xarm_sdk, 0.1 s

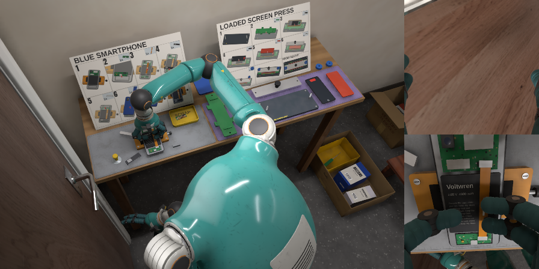R 459 -59 833, 0 -1 -100, -51 -86 1, 18, tips 0 -18 130, 12 17 130, -12 17 130. L 313 204 593, 47 53 -71, -80 -8 -59, 126, tips 0 75 145, 12 -74 147, -12 -74 147. Base. Camera -115 340 1903, 34 -42 -84, -77 -63 1
right.set_servo_cartesian([459.3, -58.7, 833.4, 179.5, -0.2, -30.9])
right.set_gripper_position(122)
right.move_thumb(0.0, -18.2, 129.6)
right.move_index(11.5, 16.8, 130.4)
right.move_middle(-11.5, 17.2, 130.5)
left.set_servo_cartesian([313.4, 204.3, 593.3, -140.2, 22.7, -66.7])
left.set_gripper_position(850)
left.move_thumb(0.0, 75.1, 145.5)
left.move_index(11.5, -74.1, 146.5)
left.move_middle(-11.5, -74.1, 146.5)
base.move(0.0, 0.0, 0.0)

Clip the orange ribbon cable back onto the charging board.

right.set_servo_cartesian([459.7, -58.7, 832.5, 179.6, -0.2, -31.4])
right.set_gripper_position(126)
right.move_thumb(0.0, -18.7, 129.4)
right.move_index(11.5, 16.8, 130.8)
right.move_middle(-11.5, 17.7, 130.8)
left.set_servo_cartesian([313.5, 204.3, 593.3, -140.2, 22.7, -66.7])
base.move(-0.1, 0.1, 0.0)
